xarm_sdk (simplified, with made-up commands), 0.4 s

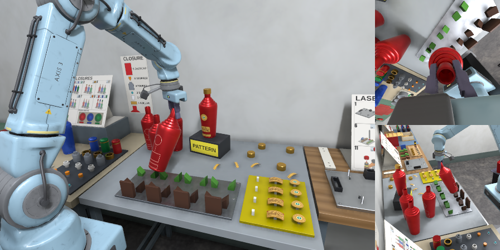R 516 -136 269, 1 -2 -100, -64 -77 1, 27. Base. Camera -195 -453 500, 88 33 -34, 32 -94 -8
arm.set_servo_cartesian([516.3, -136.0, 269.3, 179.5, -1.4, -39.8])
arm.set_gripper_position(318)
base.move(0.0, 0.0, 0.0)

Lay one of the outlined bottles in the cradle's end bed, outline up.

arm.set_servo_cartesian([527.7, -249.5, 252.8, 179.9, 10.8, -14.3])
arm.set_gripper_position(4)
base.move(0.0, -0.2, 0.0)
